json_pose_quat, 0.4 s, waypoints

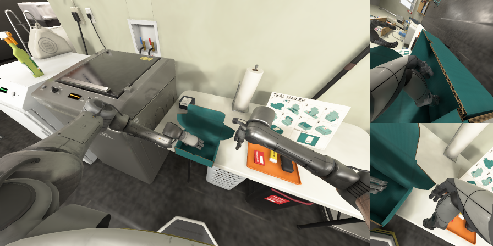R 563 -189 911, -31 12 -94, 93 -19 -33, 59, tips 12 13 134, 25 88 135, 6 89 135, -11 89 131. L 604 46 761, 40 -13 -91, 17 98 -6, 59, tips 13 -14 134, 24 -90 135, 7 -88 135, -11 -89 131. Base. Head 11 46. Camera 132 15 1468, 68 13 -72, 19 -98 0
{"right": {"position": [0.563, -0.189, 0.911], "rotation": [0.147, -0.766, -0.620, 0.085], "gripper": 0.059, "thumb": [0.012, 0.013, 0.134], "index": [0.025, 0.088, 0.135], "middle": [0.006, 0.089, 0.135], "ring": [-0.011, 0.089, 0.131]}, "left": {"position": [0.604, 0.046, 0.761], "rotation": [0.209, 0.079, 0.974, -0.048], "gripper": 0.059, "thumb": [0.013, -0.014, 0.134], "index": [0.024, -0.090, 0.135], "middle": [0.007, -0.088, 0.135], "ring": [-0.011, -0.089, 0.131]}, "base": [0.000, 0.000, 0.000], "head": [0.193, 0.802]}

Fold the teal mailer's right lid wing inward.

{"right": {"position": [0.599, -0.172, 0.893], "rotation": [0.142, -0.766, -0.622, 0.079], "index": [0.024, 0.088, 0.135]}, "left": {"position": [0.603, 0.048, 0.751], "rotation": [0.206, 0.076, 0.975, -0.044], "gripper": 0.057, "thumb": [0.013, -0.016, 0.134], "index": [0.025, -0.089, 0.136]}}
